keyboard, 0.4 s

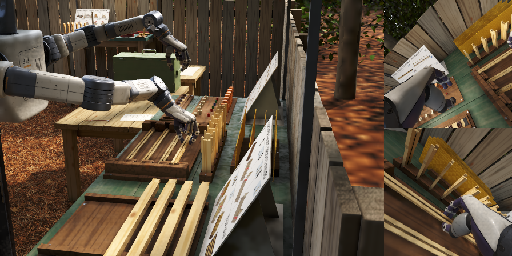R -21 561 1614, 6 100 -5, 99 -7 -16, 14, tips 14 32 124, 23 61 125, 6 61 125, -10 43 56, -21 38 53. L -63 360 1959, 0 100 0, -99 0 17, 29, tips 15 -25 124, 24 -69 125, 6 -69 125, -10 -40 66, -21 -39 60. Base. Camera 603, 0 30 95, 100 0 0

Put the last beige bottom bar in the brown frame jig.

R> a1 f24 s1 i1 x14
